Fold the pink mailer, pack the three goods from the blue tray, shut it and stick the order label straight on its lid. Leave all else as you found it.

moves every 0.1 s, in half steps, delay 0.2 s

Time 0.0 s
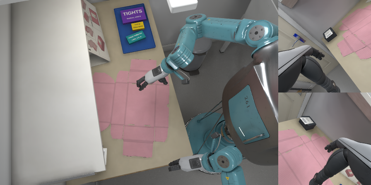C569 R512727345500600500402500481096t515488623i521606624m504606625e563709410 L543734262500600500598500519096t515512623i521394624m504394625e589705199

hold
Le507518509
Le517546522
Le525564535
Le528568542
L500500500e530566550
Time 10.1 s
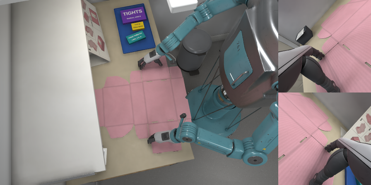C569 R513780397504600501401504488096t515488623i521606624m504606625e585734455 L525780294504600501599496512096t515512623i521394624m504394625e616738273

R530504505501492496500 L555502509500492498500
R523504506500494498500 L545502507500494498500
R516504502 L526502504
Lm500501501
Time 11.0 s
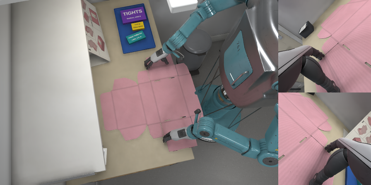C569 R521780398504600501402504480096t515488623i521606624m504606626e589734460 L542780297504600501598496520096t515512623i521394624m504394626e631738272

R498446500m499500500 L498446500
R498440500m500502500e477484507 L498440500m500499499
R500452500 L500454500
R500476500 L500476500
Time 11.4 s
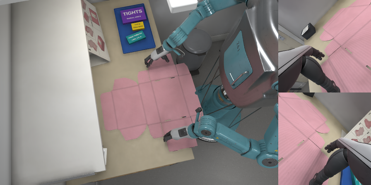C569 R521772399505600501402505480096t515488623i521606624m504604626e588733461 L542772297505600501598495520096t515512623i521394624m504395626e629737271

R500494500
hold
hold
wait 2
R499500504 L495500503 B500501502
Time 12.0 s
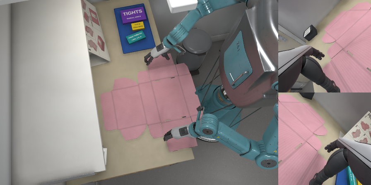C569 R521767399505600501402505480096t515488623i521606624m504606626e585731461 L542767297505600501598495520096t515512623i521394624m504394625e627737270

R500500512500502500500 L488500510500502500500 B499501506
R501500518500504500500 L483500516500506500500 B498500511
R500500524500506500500 L480500521500506500500 B497500515
R499500528500508500500 L476500524500508500500 B496500517
R500500531500508500500 L473502526500508500500 B496500519
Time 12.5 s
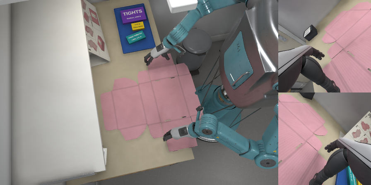C569 R521767398505600501402505480096t515488623i521606624m504606626e585731462 L542767296505600501598495520096t515512623i521394624m504394625e627737271

R502500533500508500500 L472500529500508500500 B496500520
R501500535500508500500 L471500529500508500500 B496501520
R501500533500508500500 L473500527500508500500 B496501519
R502500527500508500500 L476500523500508500500 B497500517
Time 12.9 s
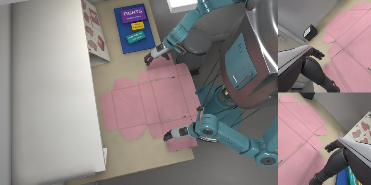C569 R521767398505600501402505480096t515488623i521606624m504606626e583730463 L542767297505600501598495520096t515512623i521394624m504394625e628739274

R500500523500506500500 L478498519500506500500 B498500514
R499500518500504500500 L483500516500504500500 B498500510
R499500510 L491500508 B499500506
R501500504 L497500503
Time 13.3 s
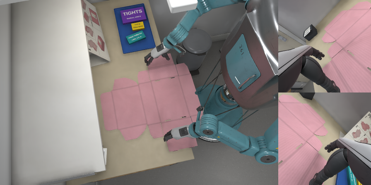C569 R521767398505600501402505480096t515488623i521606624m504606626e583729464 L542767296505600501598495520096t515512623i521394624m504394625e628739275

hold
hold
hold
R500480500 L500476500
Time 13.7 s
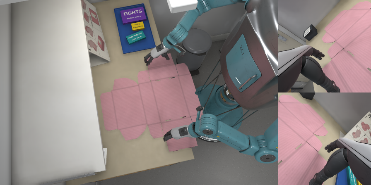C569 R521767398505600501402505480096t515488623i521606624m504606626e582728464 L542767296505600501598494520096t515512623i521394624m504394625e628739276

R501464496501496498500t500502501i500497501m500498500 L498456499502498499500
R511472483502482488500t500508501i500492501m500492499 L485462494520490497500
R525490466503464476500t500512501i500489501m500489500 L472484490539480495500
R530500455502454471500t500513501i500487500m500488500 L467498486548474493500
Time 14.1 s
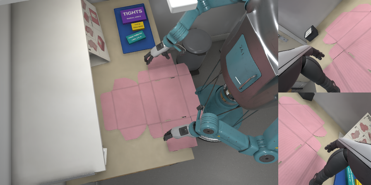C569 R522763398506600502403506477096t515489623i521604625m504605626e580727464 L541762297506600503598494521096t515512623i521394624m504394625e625739275

R531502453500452471500t500510501i500489500m500487501 L465498485550472494500
R533504451498452472500i500490500m500489500 L465498485548472493500
R536504450495452474500t500502499i500495500m500495500 L464498487548472491500
R538504449490452476500t500501498i500497500m500496500 L464500489548472491500
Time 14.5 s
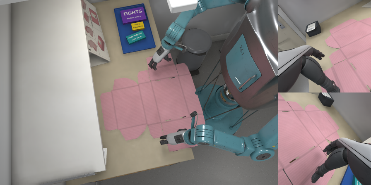C569 R528763390522597507415523452075t515501626i521591625m504592626e574726460 L535761295507594533593482533096t515512623i521394624m504394625e622739278

R541504447487450480500t500505499m500498500 L464502489547470491500
R546506445483450487500t500504500i500494500m500495499 L463502491547470491500
R546508443479450494500t500499500i500499500m500499500 L465502492545470490500
R548512443479450502500t500500499 L464504494545468490500
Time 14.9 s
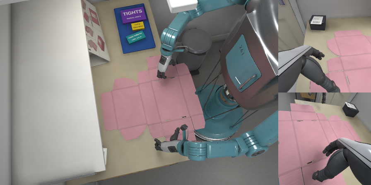C569 R536763380535593513443532425065t515505625i521585625m504585626e569726453 L528760294502576565583463541096t515512623i521394624m504394625e615739282

R550516446476452510500t500502499 L464504495545466490500e483496509
R549520448476454518500t500503500 L466504496542466492500e489496501
R548524452478456525500 L468506495542466492500e493496496
R547530455481458530500 L468508497543466490500e496496499
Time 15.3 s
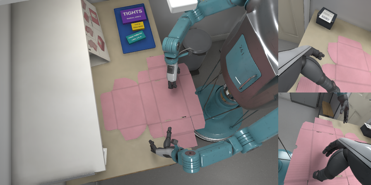C569 R547766366529595510478516404061t515508624i521584625m504584626e571730447 L518759294487548587568440543096t515512623i521394624m504394625e609737285

R543534461482460532500 L468508497543464490500e496498499
R541538462483462535500 L460508501538466492500e494498498
R537538465487464536500 L457512504531468495500e492496498
R525532478493478523500 L470508503518480497500e494496498
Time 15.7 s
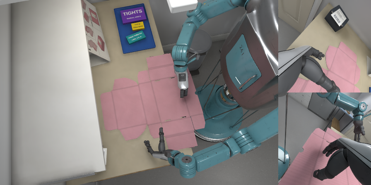C569 R555772358509600503503503400060t515509625i521584625m504584626e574732446 L512760293470524592555425538096t515512623i521394624m504394625e608737284

R511524493497492510500 L489504501
R500520500
R498520501
R499522502
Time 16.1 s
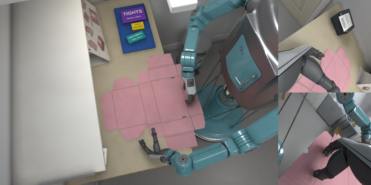C569 R560779353491600497520499402060t515509625i521584625m504584626e578735445 L505761293457512589547419534096t515512623i521394624m504394625e607736284

R500522500
R499516502501500498500m500501500
hold
hold
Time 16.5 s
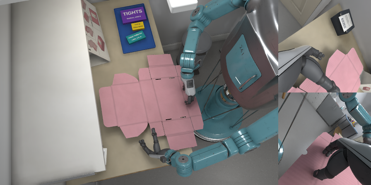C569 R559783353491600496520498402059t515509625i521584625m504584625e579736445 L505761293457512589547419534096t515512623i521394624m504394625e607736284

R500502500500500500500
hold
L497502511
Rm499502501 L494506536e504504507
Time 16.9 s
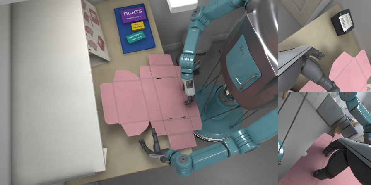C569 R559783353492600496520498402059t515509625i521584625m504584625e579736445 L505761293457512589547419534096t515512623i521394624m504394625e607736284

L492510556e508506509
L492514562e508506507
L492518560e506506508
Rm500502500 L493522558e502504507
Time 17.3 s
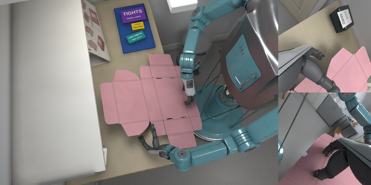C569 R560783353492600496520498402060t515509625i521584625m504584625e579736445 L504762300457512589547419534096t515512623i521394624m504394625e608737285

R500494500 L494520548e501500502
R500480500 L496512526
R498468499
R498466499
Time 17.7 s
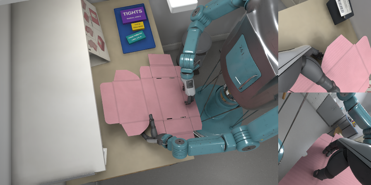C569 R560783353492600496520498402060t515509625i521584625m504584625e579736445 L503766312457512589547419534096t515512623i521394624m504394625e608738286

R492470498497500510500m500499500
R479480492491498529500
R469488486486498546500
R465490485484496554500
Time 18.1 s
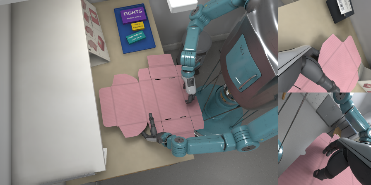C569 R559777353489599496520498402060t515509625i521584625m504586625e578734446 L503767313457512589547419534096t515512623i521394624m504394625e608737286

R465494485484496554500
R463498485482496553500
R463506485482498553500
R463514485484498554500
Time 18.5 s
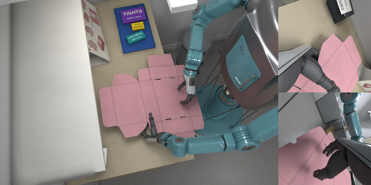C569 R550774349456588485523495403060t515509625i521584625m504585625e582736449 L503766313457512589547419534096t515512623i521394624m504394625e608737287

R473520486487498544500
R486526492493498525500 Li500501500
R496530499
R500532500
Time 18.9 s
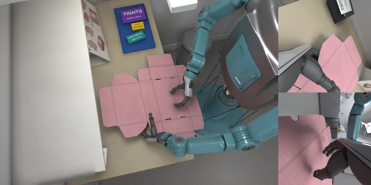C569 R542776346428565475527493404060t515509625i521584625m504585625e590740449 L503766313457512589547419534096t515512623i521394624m504394625e608737287

R502530501
R499524502t504501500
Rt506501500
Rt507502500i502502500
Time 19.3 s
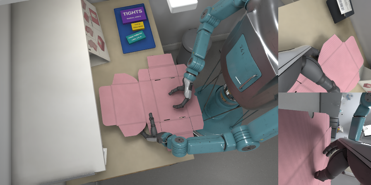C569 R542780345425561473528492404061t511508624i519583625m504585625e593741448 L503766313457512589547419534096t515512623i521394624m504394625e608737287

Rt508502500 Li501501501
Rt509502500i503502500 L498498499
Rt510503501i503502501 L498488501498506501500i501502501
Ri504502501 L498476506496512505500i501503501
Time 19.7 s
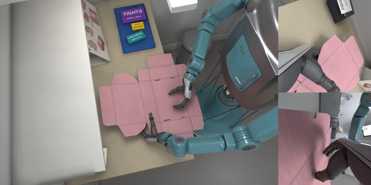C569 R542780345425561473528492404061t511508624i519583625m504585625e593741448 L503767313457512589547419534096t515512623i521393623m504394625e608737287

Rt511503501 L505464512496516507500i501504501
Rt512503501 L514458515495516509500
Ri505503500 L523456515497516510500
Rt513504500 L530456517497516510500i501505501
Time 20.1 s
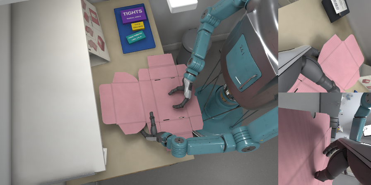C569 R541780345425560473528493404061t511508624i519583625m504585625e593741448 L503762314462512592552420532096t515512623i521394624m504394625e608737285

Rt513504500 L540460518496518513500i501509503
Rt514505500i505504500 L549466519494520521500i501511504m500502501
L555472519492520527500i500513504
L560478516491518529500m500503501
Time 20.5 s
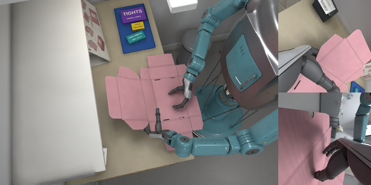C569 R541779345425560474528493404061t513508624i521583625m504585625e593741448 L510753316471513595561426529096t515512623i522393623m504392625e612737282

Rt513505500 L563486513491518529500
L564494509494518527500i499505501m500500499
Ri503503501 L564502511492516527500i499505501m500499500
Rt513505500 L563508513490512526500i499503500
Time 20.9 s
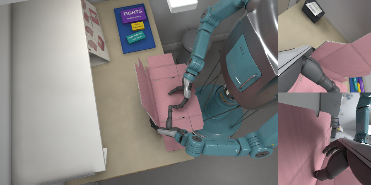C569 R541780345425560473528493404061t514509624i522584625m504585625e593741448 L522749319481515597577441525096t515512623i522403626m504394626e623740280

L562516516487506523500i499502500
Rt513505500 L558520517485502521500i499501500m500501500
Ri502504500 L554526516485500521500
L547528516486500519500i499500500m499502500
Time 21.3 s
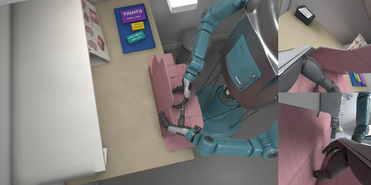C569 R541779345425560473528493404060t515509624i522584626m504585625e592741448 L537750322485521597589461522096t515512623i521405626m505392625e641742280

Rt513506500 L544530515489502516500m498503500
L537530515492502514500
L531530515493502510500m497504501
L525528516491502508500
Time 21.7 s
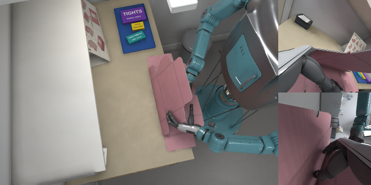C569 R541780345425560473529493404061t515508624i522584626m504585625e592741448 L546755323481525595593475526096t515512623i521404626m506391625e650742282

L519524514493502504500i500499500m497505501
Rt513507500 L510518507495500503500i501493499m497504501
Ri502502500 L491500503500502492500i501491498m497505501
Ri501502499 L467476499508502481500i501492498
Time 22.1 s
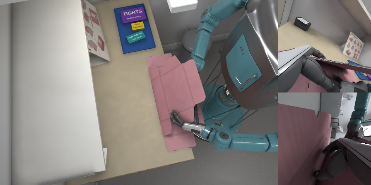C569 R541780345425560473529493404061t515509624i522585626m504585625e592741448 L551760325479528594595485526096t515512623i520404626m505392625e657741284

L444462492512502472500
L429458487518502468500i500501500m500502500
Rt514507500 L416462479521502465500i500508501m501499500
L411472476521500465500i500512501
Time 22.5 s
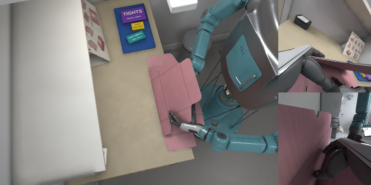C569 R541780345425560474528494404061t515509624i521586625m504585625e593741448 L546755324482526595594475525096t515512623i521396625m503395626e650742282

Ri501500501 L411486478519492466500i500510500m501500500
L413498483512484466500t500488503i500504501m501505500
L419510486508480465500t500498501i500499500m501501500
Ri501500500 L422520487508478467500t500495501m500505500
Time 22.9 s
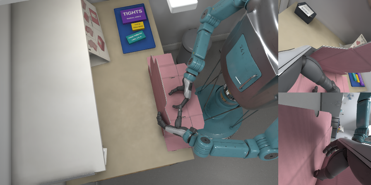C569 R541780345425560474528494404061t515509625i521586625m504585625e593741448 L527749320485514598582447521096t515512623i521408626m504395626e625740278

Ri501499500 L431528486509480469500t500494500i500496499m500509500
Rt514507499 L443532487508484473500t500488500m500511500
L465522492505490483500t500492501i500501500m500501500
L485510495t500487501i500513501m500503500
